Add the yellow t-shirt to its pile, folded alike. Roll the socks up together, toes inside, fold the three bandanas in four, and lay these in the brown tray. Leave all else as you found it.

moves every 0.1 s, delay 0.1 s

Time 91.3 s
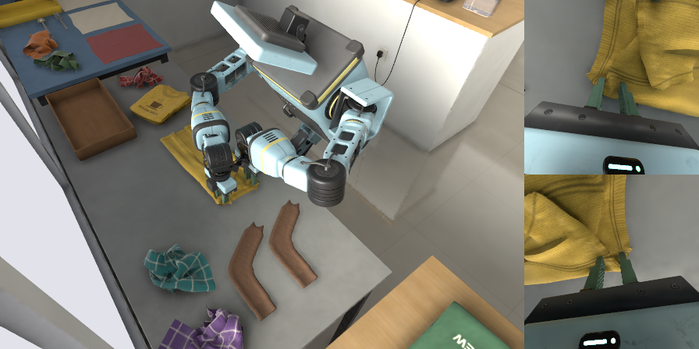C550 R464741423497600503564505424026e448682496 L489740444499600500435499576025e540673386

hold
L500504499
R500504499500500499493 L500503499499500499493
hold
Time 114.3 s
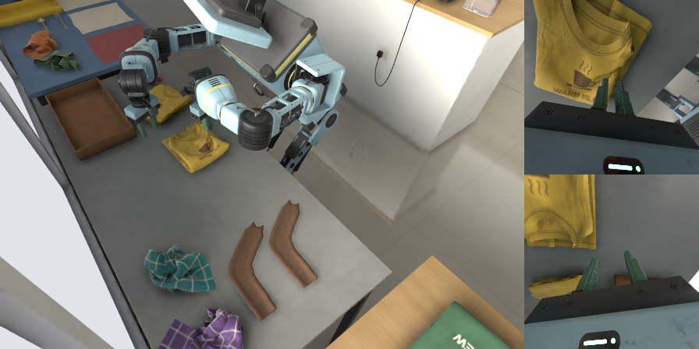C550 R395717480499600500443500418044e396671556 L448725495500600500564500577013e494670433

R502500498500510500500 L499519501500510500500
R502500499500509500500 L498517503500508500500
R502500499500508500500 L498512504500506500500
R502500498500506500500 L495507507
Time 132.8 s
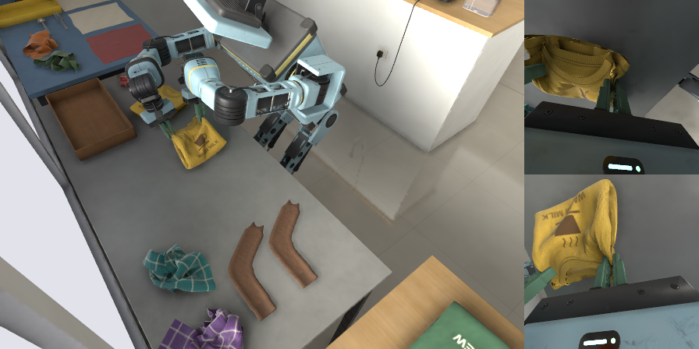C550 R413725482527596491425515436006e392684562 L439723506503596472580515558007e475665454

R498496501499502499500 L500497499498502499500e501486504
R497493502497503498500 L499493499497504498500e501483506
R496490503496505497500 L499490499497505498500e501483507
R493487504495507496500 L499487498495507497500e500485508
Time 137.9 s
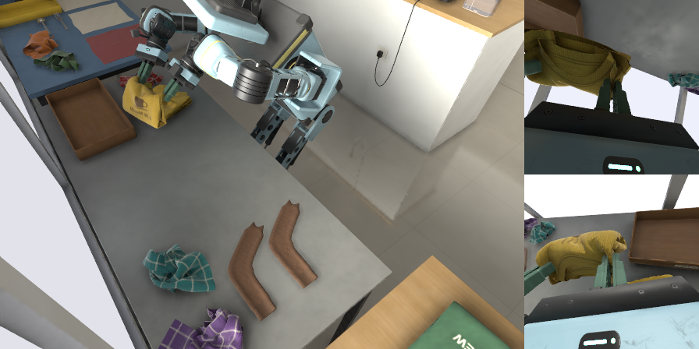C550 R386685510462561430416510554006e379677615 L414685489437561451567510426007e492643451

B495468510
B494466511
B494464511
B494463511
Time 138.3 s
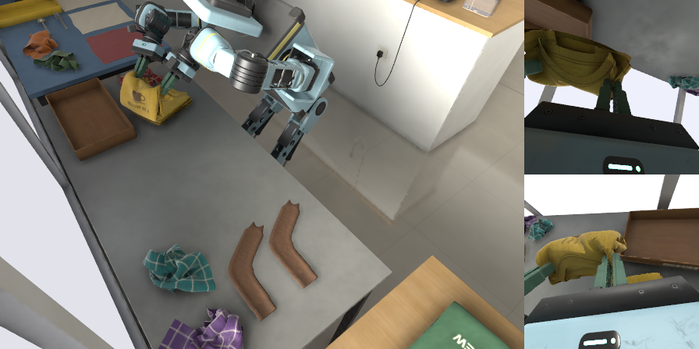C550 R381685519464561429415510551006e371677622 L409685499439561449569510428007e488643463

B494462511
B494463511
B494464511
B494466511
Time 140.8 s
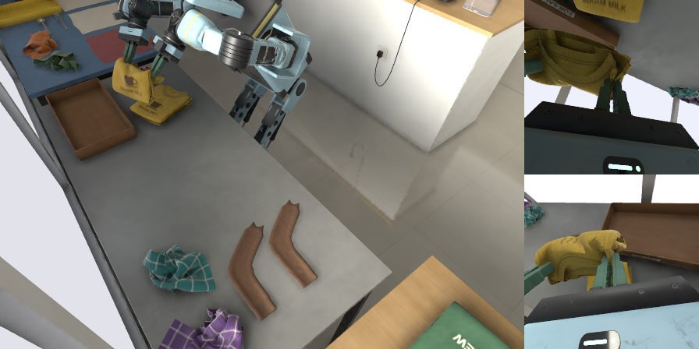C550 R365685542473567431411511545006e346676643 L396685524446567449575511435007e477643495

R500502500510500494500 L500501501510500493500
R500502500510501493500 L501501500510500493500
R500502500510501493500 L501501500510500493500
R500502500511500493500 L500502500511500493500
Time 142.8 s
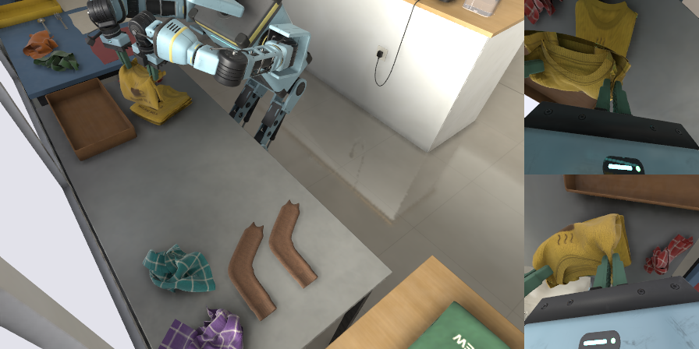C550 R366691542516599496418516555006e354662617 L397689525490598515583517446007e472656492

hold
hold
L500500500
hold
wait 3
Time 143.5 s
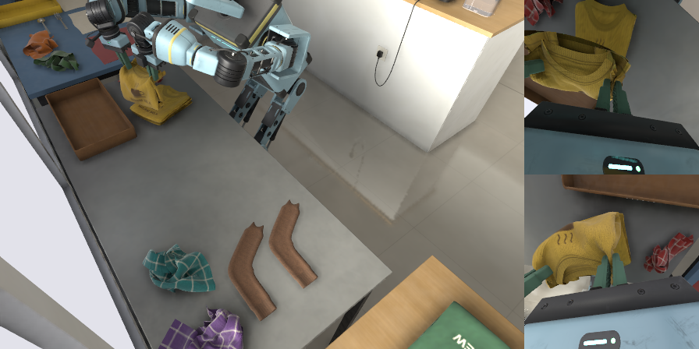C550 R366691542517598497418516555006e354661616 L397689525491598516583516446007e471657492

hold
R500501500501500499500 L500502500501500499500
R499503500e501497498 L500504499
R499507499502500499500 L499507498502500499500
R499510499502501499500 L499510498502499499500
R499513499503500498500 L499513499503499498500
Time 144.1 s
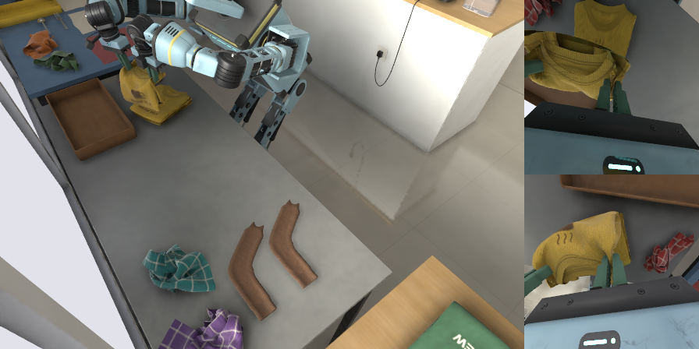C550 R366692542519598499418516556006e355661616 L396690525492598517583516447007e471659492

R499515499503500498500 L499515499504500497500e500508498
R500516500504500497500 L500516500504500498500e499506498
R501516501 L501516501503500498500
R503516504502500498500 L503515504502500498500
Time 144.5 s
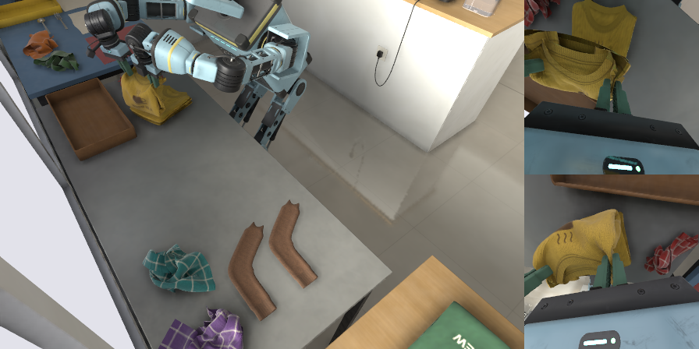C550 R366698542522598504419516557006e355664614 L396697524495597523584516448007e471662491

R505515508502501499500 L505514507502500499500
R506514510502500499500 L507514510501500499500
R507513511502500499500 L508513511501500499500
R508513511 L508513511
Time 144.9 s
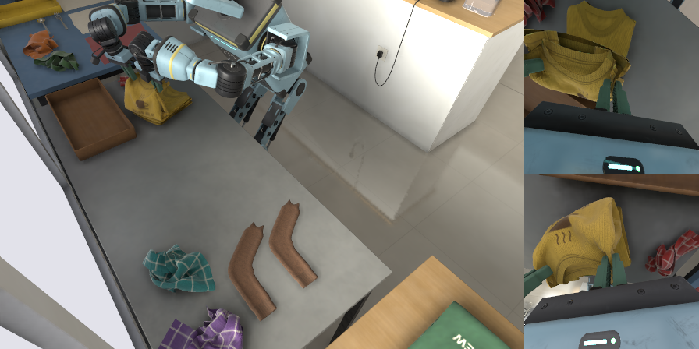C550 R367705545524597507419516557006e353668616 L398703527497597525584516449007e471666490

R507513511 L507513510
R507512511499500500500 L507512510
R507512511 L507512511
R507512511 L508512511499500500500
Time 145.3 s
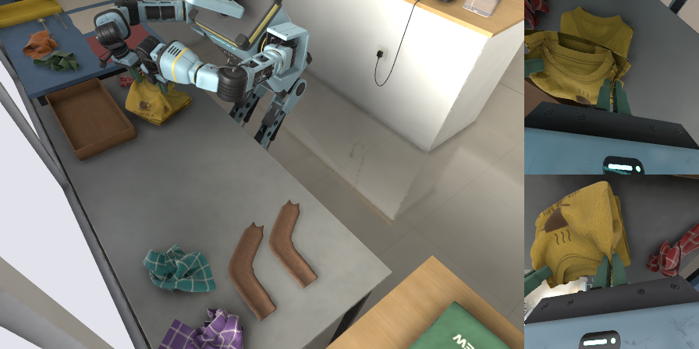C550 R371711550524597507420516557006e351671621 L401709532497597526584516449007e473669488

R507512510499500501500 L508512510
R507512510 L507512510499500501500
R507512511 L507512511e503501498
R508512511499500500500 L507511511499500501500
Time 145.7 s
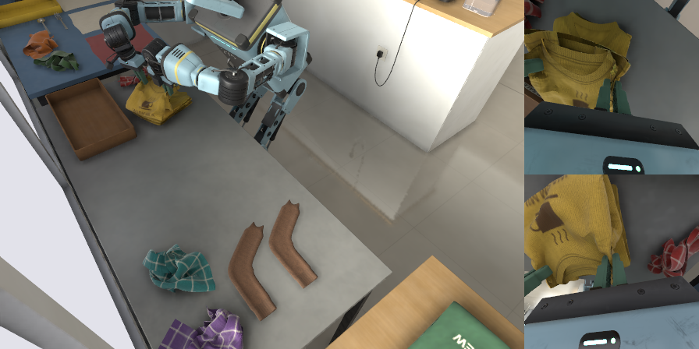C550 R374716554523597506419516557006e349674626 L404714536497597525584516448007e474672487

R507512511498500501500 L507511510498500501500
R507512510498500502500 L507513510498500501500
R507511510498500502500 L507512510498500502500
R507511509497500501500e498502512 L507511510497500502500
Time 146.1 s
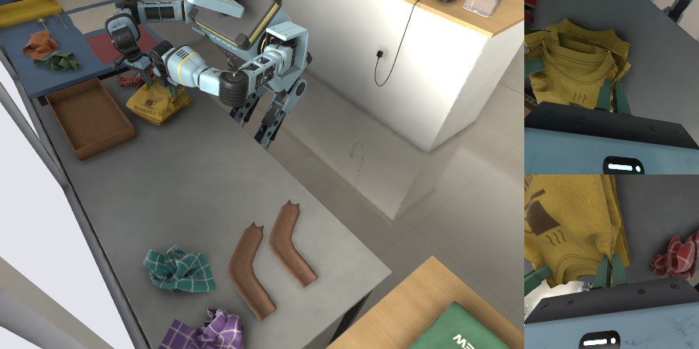C550 R377721559521598504419516557006e347677631 L407719541495597522584516448007e474673487

R506511509497500501500 L507511509497500502500
R505509508497500502500 L505510508497500502500
R504508507 L504508506
R503505505499500501500 L503505505499500500500
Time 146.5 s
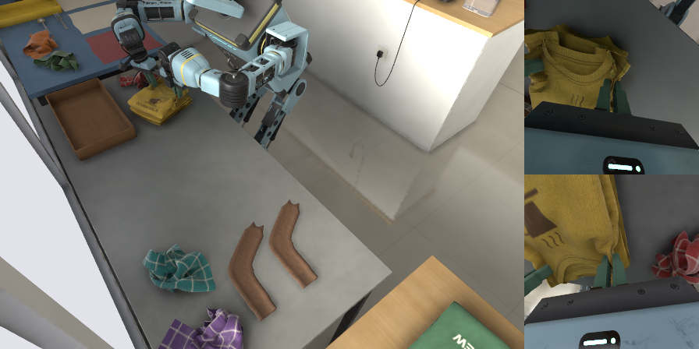C550 R380726563519598499419516556006e347678636 L410724545492598518583517448007e474674487

R502503502 L502503503499500500500
hold
hold
R500500500
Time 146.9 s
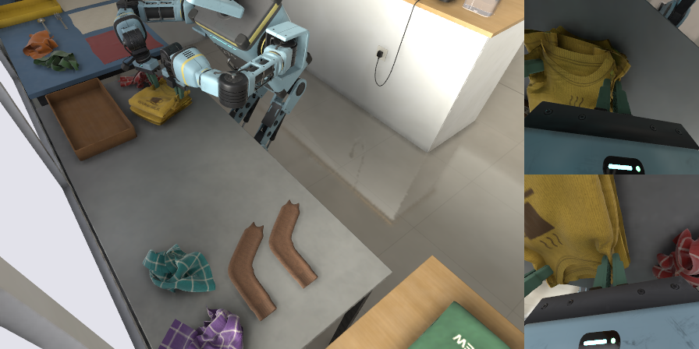C550 R380727564518598498419516556006e346679638 L411725547492598516583516447007e474674487

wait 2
R500501501499500500500 L500501500500500501500
R500503501499500501500 L501503500499500501500
R500505501498500502500 L501505500498500501500
R501507501497500502500 L501507501497500502500
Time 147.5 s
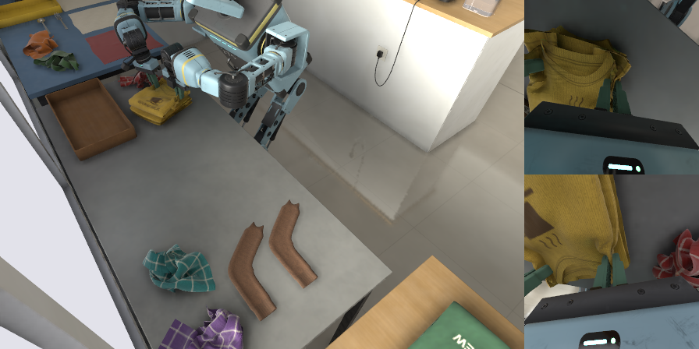C550 R380728564517598497418516556006e346679638 L411726547491598516583517447007e474674487

R501508501496500502500 L501508502496500503500
R501509501496500502500 L501508501496500503500
R500509501498500502500 L500508500497500501500
R500509501499500501500 L500507500498500500500
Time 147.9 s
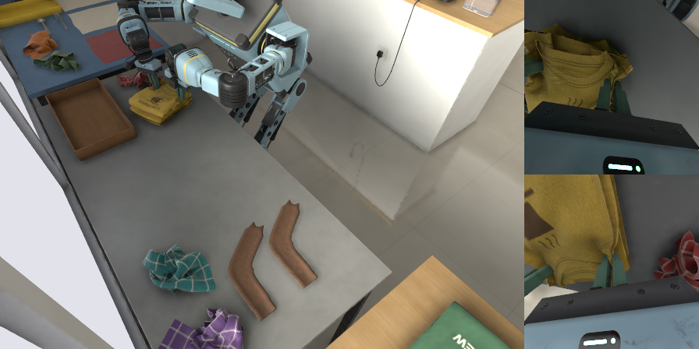C550 R381729564514599491418516555006e346680641 L411728547486598511583517446007e474674487

L500506499499500500500
L500506499
hold
hold
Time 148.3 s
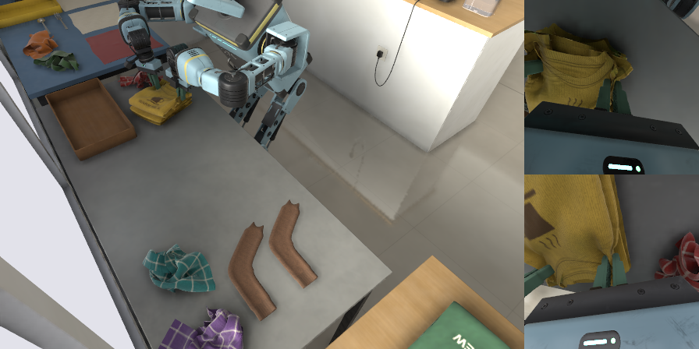C550 R381729564513599489418517554006e346680642 L411728547485598509582517446007e474674487

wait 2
R500510502502500500516 L500507499500500499515
R500511503 L500508499
R499512503503500499500 L502509498e500501500
R499513503 L503508497500500498500e501498500
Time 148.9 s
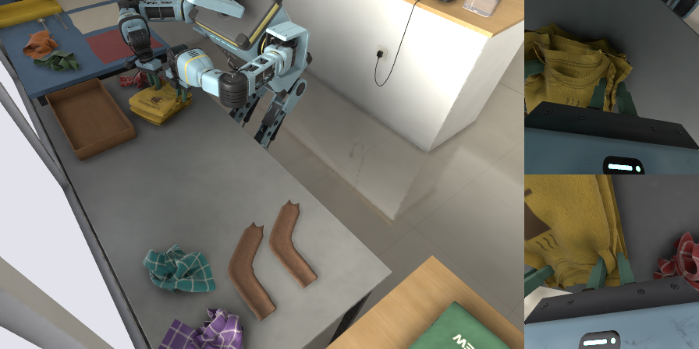C550 R380730565512599489418516555021e346680642 L412729547486599509582517446022e474674487

R497513504 L505508496e503501498
R494513506 L507508494
R491512508 L510506493499500498500
R488511509504500500500 L512506492
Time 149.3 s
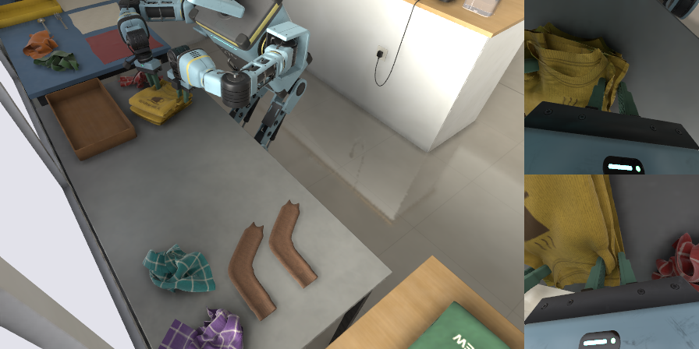C550 R379730566514598489418518554024e346681644 L414729546485598510582518446023e476674486

R486510510 L512505492
R485509510 L512504492
R485507510 L511502492
R485505510 L509499493
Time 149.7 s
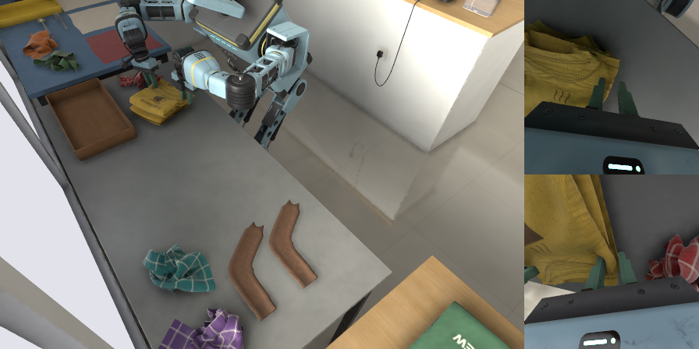C550 R375730568515598490418518554024e346681647 L419729543486599510582517446022e480674484

R488501508 L506494495
R492498505 L505491496
R495494503 L503490497
R496491501 L502490498
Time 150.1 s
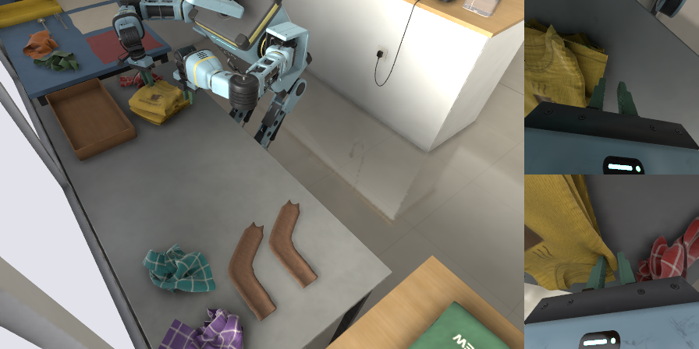C550 R371729571514599492418516555022e346681650 L421727541487599509582516446022e483673482

R496490500 L501490498
R497489500e500492500 L501489498
R498489500e500492501 L500489498
R498489500 L500489499
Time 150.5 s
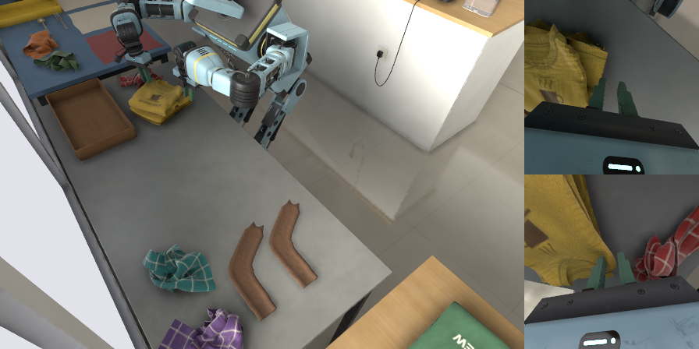C550 R370725571514599492418516555022e346679650 L422722540487599509583516446022e484671482

R498489500 L500489499
R498489499 L500489499
R498489499 L499489498e502490501
R498489499 L499489498e502490501
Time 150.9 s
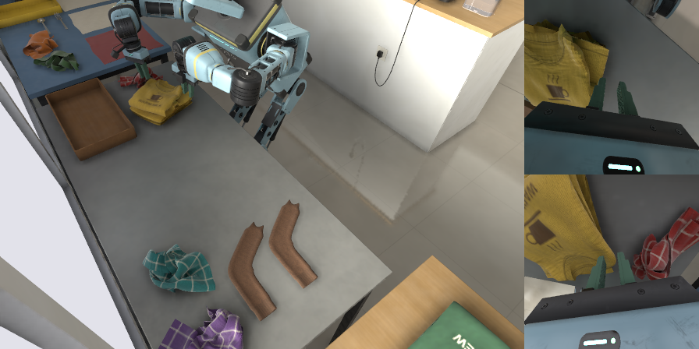C550 R369720570514599492418516555022e346676649 L422717540487599509583516446022e485668482

R498490499 L499490498
R498490499 L500490499
R498489499500500501500 L500489498
R498489499 L499489498
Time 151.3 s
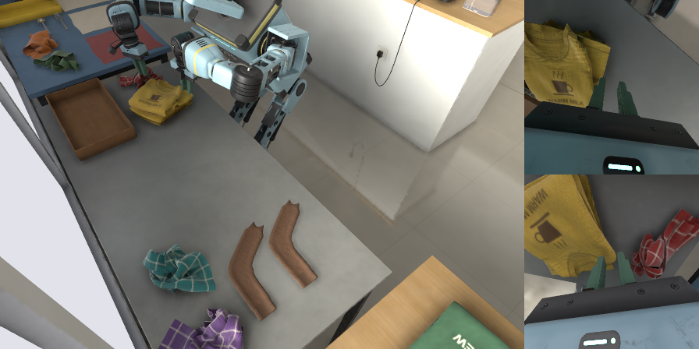C550 R368715570514599492418516555022e346675649 L421713539487599509583515446022e485665482

R498490498 L499489499
R498490498 L498490499
R498490499 L498490498
R498490499 L499490498
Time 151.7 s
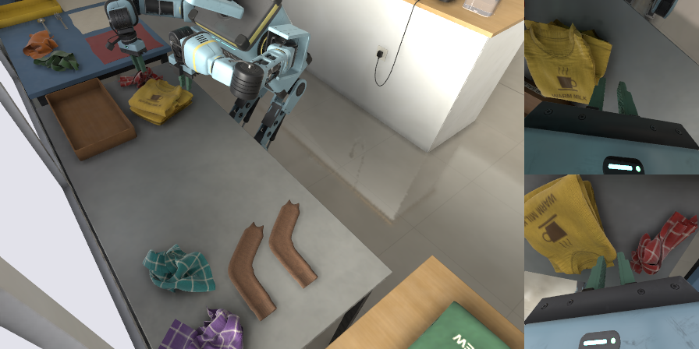C550 R367710569513599492418515555022e346673648 L421708538487599509583515446022e486663483

R498492499 L499491499
R499493499 L499493499
R499495499 L499496499
L499498499
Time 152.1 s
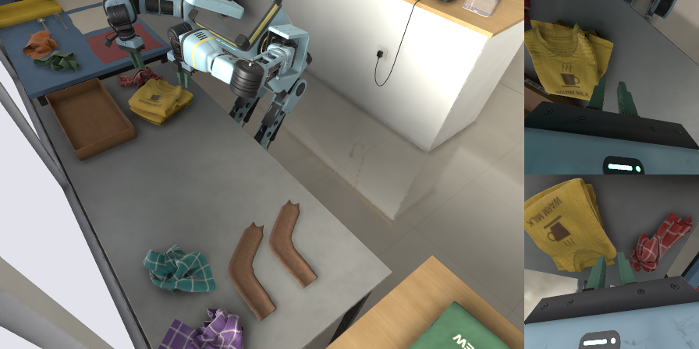C550 R366707569513599492418515555022e346671647 L420704538487599509583515446022e486661483

hold
R500500500
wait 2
L499500501500500500520
L498501503
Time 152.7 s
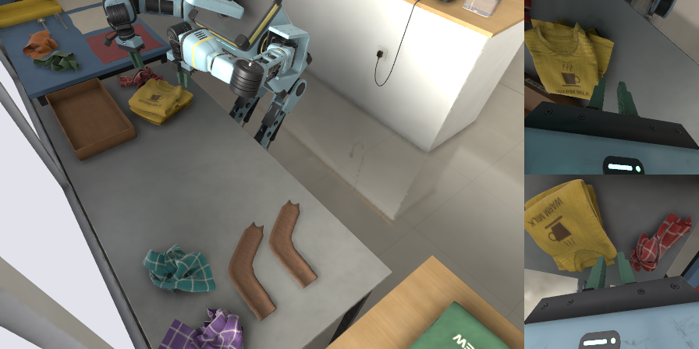C550 R366707569513599492418515555022e346671647 L420704538487599509583515446022e485661483

L496503506499500499500
L494504509498499498500
L492505511498499497500
L491507512498499497500
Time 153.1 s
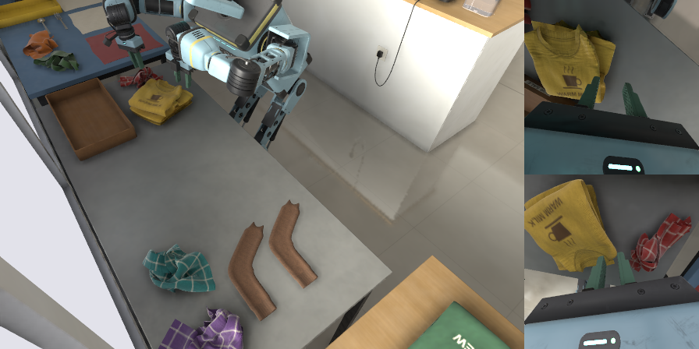C550 R366707569513599492418515555022e346671647 L419705540489599507583513446042e482661485

L491509512498499496500e482498511
L491510512498499496500e481497513
R500500500 L491511512497498497500
L492512511497498497500
